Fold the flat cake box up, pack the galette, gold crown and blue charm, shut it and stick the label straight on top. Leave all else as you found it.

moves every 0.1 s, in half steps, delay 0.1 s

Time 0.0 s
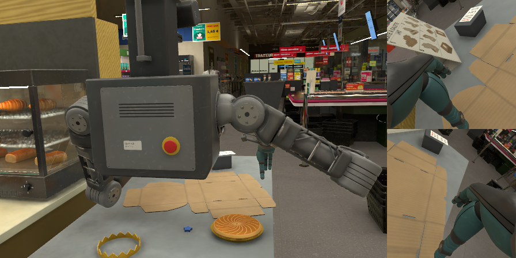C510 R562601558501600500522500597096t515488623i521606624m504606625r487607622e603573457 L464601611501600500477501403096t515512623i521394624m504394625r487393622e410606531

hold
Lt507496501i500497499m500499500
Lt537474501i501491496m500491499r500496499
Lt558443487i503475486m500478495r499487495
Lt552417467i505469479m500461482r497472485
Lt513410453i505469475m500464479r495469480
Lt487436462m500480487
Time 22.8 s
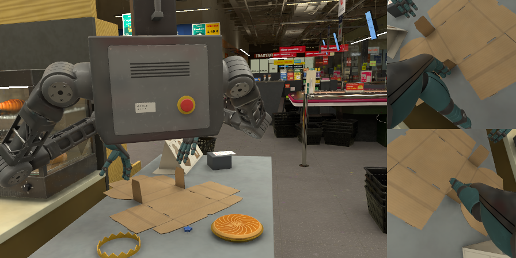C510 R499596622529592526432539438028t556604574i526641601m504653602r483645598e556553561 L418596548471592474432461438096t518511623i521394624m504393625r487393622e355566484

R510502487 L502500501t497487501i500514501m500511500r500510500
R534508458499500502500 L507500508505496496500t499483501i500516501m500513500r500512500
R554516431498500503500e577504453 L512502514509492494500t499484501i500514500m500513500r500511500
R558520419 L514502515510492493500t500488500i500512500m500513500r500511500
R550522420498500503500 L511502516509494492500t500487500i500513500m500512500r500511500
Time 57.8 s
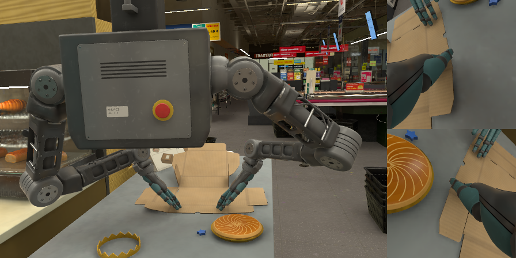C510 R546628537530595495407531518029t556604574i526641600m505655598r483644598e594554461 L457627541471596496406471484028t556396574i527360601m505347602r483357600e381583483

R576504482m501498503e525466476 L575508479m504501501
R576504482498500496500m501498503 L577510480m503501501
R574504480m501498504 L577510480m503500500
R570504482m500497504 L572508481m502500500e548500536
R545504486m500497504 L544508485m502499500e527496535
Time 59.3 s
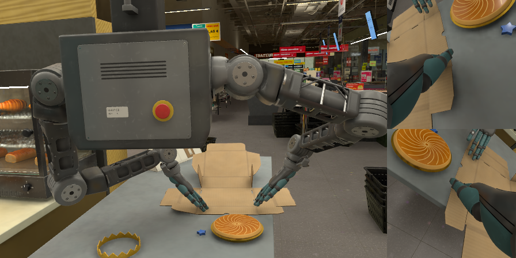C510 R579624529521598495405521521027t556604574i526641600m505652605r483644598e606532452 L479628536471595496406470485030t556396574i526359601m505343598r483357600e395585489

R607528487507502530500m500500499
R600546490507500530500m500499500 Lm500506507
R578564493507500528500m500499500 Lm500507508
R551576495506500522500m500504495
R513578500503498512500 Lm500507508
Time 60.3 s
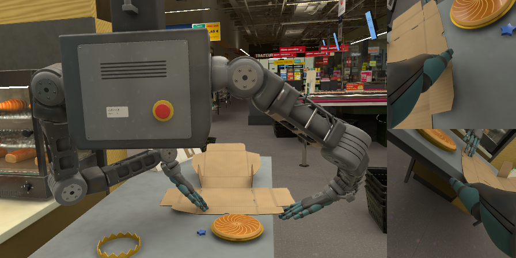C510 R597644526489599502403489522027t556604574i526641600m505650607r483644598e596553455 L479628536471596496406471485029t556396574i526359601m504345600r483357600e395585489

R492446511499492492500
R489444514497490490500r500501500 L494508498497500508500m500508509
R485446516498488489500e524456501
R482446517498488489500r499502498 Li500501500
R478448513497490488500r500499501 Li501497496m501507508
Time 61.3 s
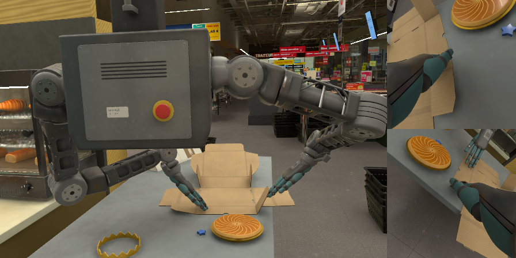C510 R585617533512599499401512509027t556604574i526641600m505650607r483639604e606532453 L479627536471596496405471485028t556396574i527359601m504347603r483357600e395585489

R435482504498500483500m499505492 Li500497496m501507507
R429492505498500479500i500500499m500505492r500504495 Lr499498497
R420510503498500479500m500504492 Lm501506506
R419526505499500482500
R436538505500500487500i501504495m500502494 Li500501500
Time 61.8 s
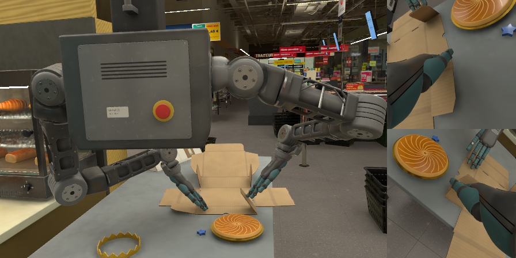C510 R567617534530595497405530509028t556604574i526639602m504654600r483642602e603538457 L479627536471596496406471485028t556396574i526359600m504347602r482357601e395585489

R460542503m500501495 Li500497496
R478544499 Lr500497497
R484542498m500501499 Lm500506507
R491526498i500503496m500501501 Lr500497497
R497514498498498499500r499503496 Li500501500r500498497
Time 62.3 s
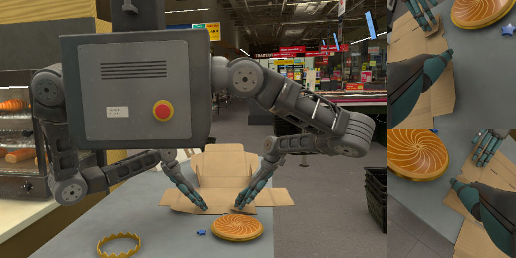C510 R560626536531595498405531509029t556604574i527641601m505656595r483642601e599547459 L479627537471596496405471485028t556396574i526359600m504348604r482355598e395585489

R496512495m499499503r499503495 Li501497496
Rm499498504r499503495
Rm499498504r498503494 L492508494m501504504r500499498
Rm499498504 L494492495
Rm498497505r500499500 L485474496497502508500m501504503e491490526
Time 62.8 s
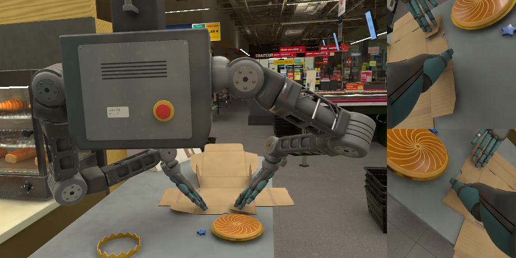C510 R560627536529596498405529509030t556604574i526641600m505657596r482643600e599547459 L479626536471596496406470485027t556396574i527359600m504349605r483357600e395585489

L453468500500506497500i500501500m502502502e440482520
Rr501502498 L414474506502512484500m500497496
Rm499495507r500503496 L391486506502514477500m500495495r500497497
Rm499495508 L389496505502512474500i500495494
Rm499494509r500504495 L394512506502508474500r500497496
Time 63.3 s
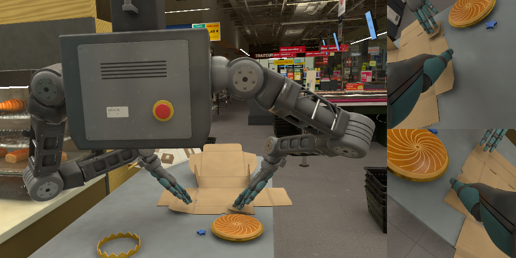C510 R560627536529596498405529509031t556604574i526641600m504659595r483644599e599547459 L459621538485599499401485494026t556396574i526362604m505348603r483356599e371578486

Rm500493510r500501498 L398528506500504473500r500498497
Rm500489513 L412544504500500473500r500499499
Rm500489513r500499501 L428552504502500477500r500501500
Rm499488513 L457564501502500484500r500501501e487494468
L487568500501500488500
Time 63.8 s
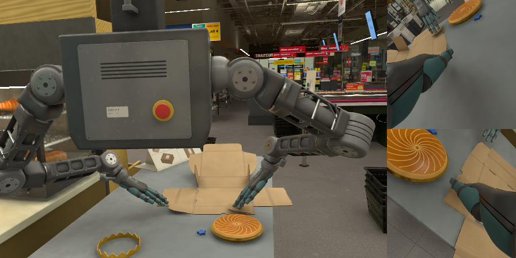C510 R559626536529596498405529509030t556604574i526641600m504657598r483645597e599547459 L440631540506600501400506495028t556396574i526359601m505347602r483355597e354570476

Rm499488512 L518546499500500493500
Rm499489512 L534516498
Rm500488513 L540498497m499500500
L538492499499502504500i501497496
Rm500487514 L530476507498508509500i500500499
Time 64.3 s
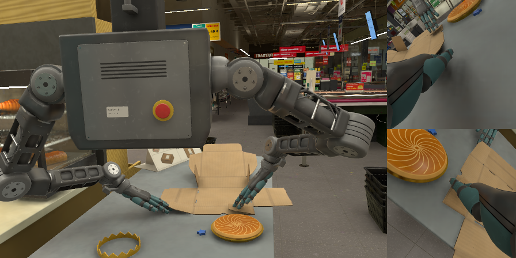C510 R559626536528596498404528509030t556604574i526641600m504656598r483645597e599547459 L446638539510599501401510495028t556396574i526359600m504347602r483355597e359574475

Rm500486515 L521458515500512513500i501497496
Rm500485515 L518450519500514513500i500501500
L522450514499512512500i500496495
Rm499485515 L526450512499510512500i500496495m500499499
Rm499484515 L530452507500508513500
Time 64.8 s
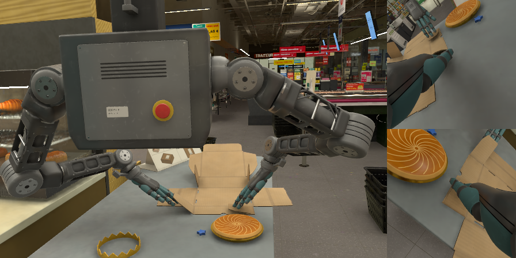C510 R559626536528596498404528509029t556604574i526641600m504655600r483645597e599547459 L452626543498600500400498507028t556396574i526360601m504347602r483355597e364575487

L535458503500504513500
Rm499484516 L541462498500500513500
L548466496500500513500i500501500
Rm500484516 L554472495502500514500i501497496
Rm500483516 L558480496501500516500
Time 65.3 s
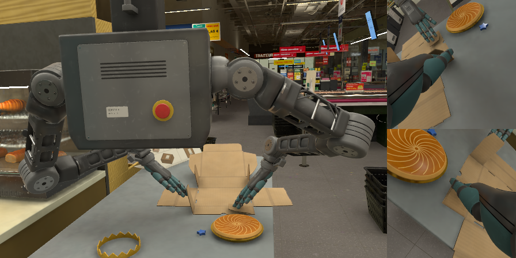C510 R559626536528596498404528509029t556604574i526641600m504655600r483645597e599547459 L462617543487599501401487509027t556396574i526361602m504347603r483355597e372576494

L564490495500500517500m500498498
L574504495500500520500
L578516493502500521500i500501500
Rm499483515 L566530492501500516500i500497497
L548540493501500508500i500501500
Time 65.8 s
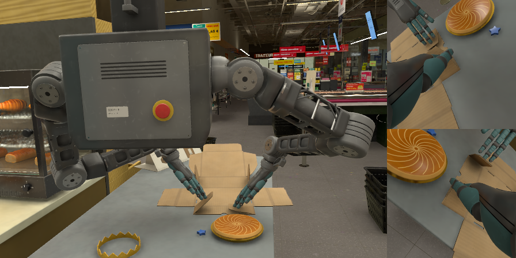C510 R559626536528596499404528509028t556604574i526641600m505654602r483645597e599547459 L479617542470595503405470508028t556396574i527361602m504346601r483355597e391578504

L528544496i500496495
R509508492 L517534498i500497496m501500499
R516480495 L500492500
R527448497 L485448504e492496504
R533428502m500488509 L474428508
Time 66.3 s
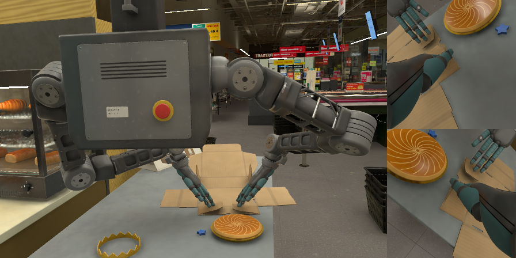C510 R562621535530595497405530509021t556604574i526641600m504639615r483645597e601543458 L483619541468595503406468508029t556396574i526360601m505346600r483355597e397578505

R535422503499500492500m500505496 L468426509500500503500m499501501
R539426501499500492500m501510492 L460430507501500506500m499501501
R547430497499500492500m501512490 L455436504500500507500
R552434497499500492500m501510491 L450440503498500509500i500501500m500500501
R551440495499500492500m500507493 L453442503498500509500i500497496
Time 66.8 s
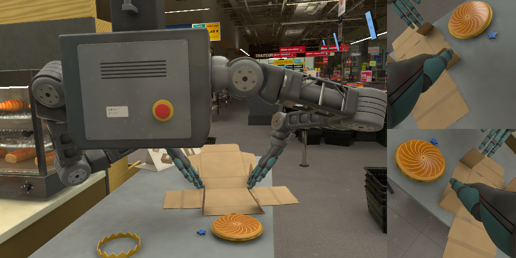C510 R572603535536593497407536508025t556604575i526641600m504647608r483645597e606530458 L474603543465593504407464508028t556396574i526359601m504347601r483355597e393576509

R531462498499500494500m500505495 L469464502500500507500
hold
R501502498
hold
Li500501500
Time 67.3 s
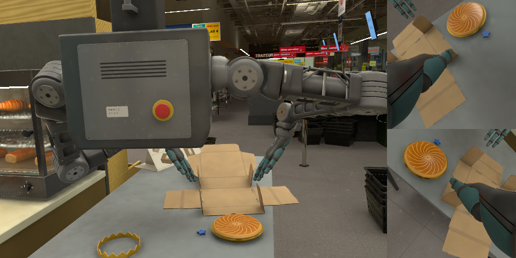C510 R577596535539592497408539508028t555604574i526641600m505653602r483645597e609520457 L468596543461592504408461508028t556396574i526359601m504346602r483355597e390574511

R500500500 Li501497496
L500500500 B505499500
B518497500
B534496501
Li500501500 B547494501
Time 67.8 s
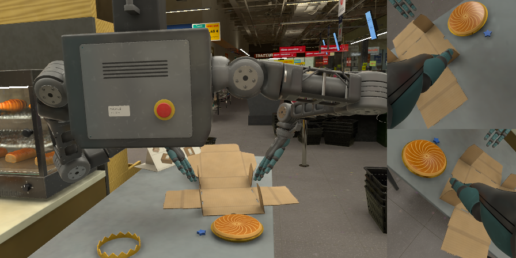C510 R578597538539592496408539508028t556604574i526641600m505653602r483645597e609520460 L469597547461592503408461509028t556396574i527359601m504346602r483355597e391574514

Li500497496 B554492501
B556492500
B553492500
B544493500
B530496501
